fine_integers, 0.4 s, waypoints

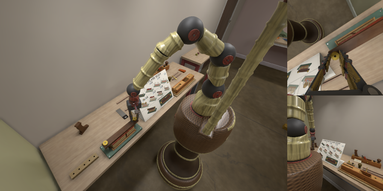R 446 277 126, 1 -1 -100, 67 75 0, 30. Base. Camera 104 758 914, 35 -63 -69, -86 -51 2
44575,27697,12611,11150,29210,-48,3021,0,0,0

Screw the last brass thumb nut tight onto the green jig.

44168,27747,12534,23020,21351,2,2604,-16,10,2
